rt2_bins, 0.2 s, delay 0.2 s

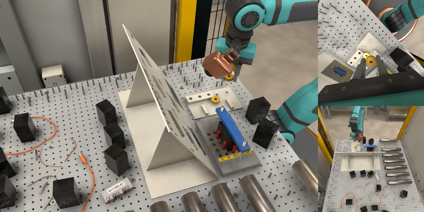R 276 -99 113, 0 0 -100, -63 78 0, 29. Base. Camera 857 377 726, -38 -58 -72, -83 55 0

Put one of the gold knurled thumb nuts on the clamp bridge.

0 145 142 128 127 128 155 255 128 128 128
